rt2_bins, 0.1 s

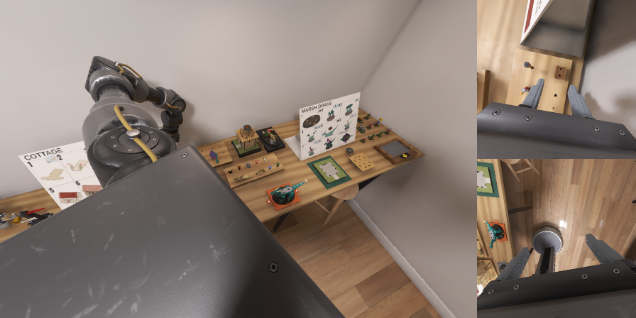R 512 -279 449, 0 0 -100, 0 -100 0, 110. L 157 725 109, -39 12 -91, 35 94 -2, 48. Base. Head 50 53. Camera 97 58 760, 39 47 -80, 77 -64 0

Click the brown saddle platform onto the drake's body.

0 128 128 128 128 128 128 0 127 130 125 128 128 128 145 128 128 128 128 128
